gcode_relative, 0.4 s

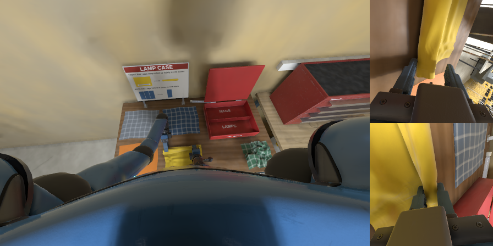R 331 -99 29, 71 0 -71, 71 0 71, 24. L 351 101 42, -70 -1 -71, -71 0 70, 55. Base. Head -6 63. Camera 94 -7 920, 45 -5 -89, -10 -99 0

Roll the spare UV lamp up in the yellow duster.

T1 G91 G1 X0.0 Y0.0 Z0.0 A0.0 B0.0 C0.0 S15.9
T2 G91 G1 X-6.5 Y0.2 Z-6.4 A0.0 B0.0 C0.0 S45.3
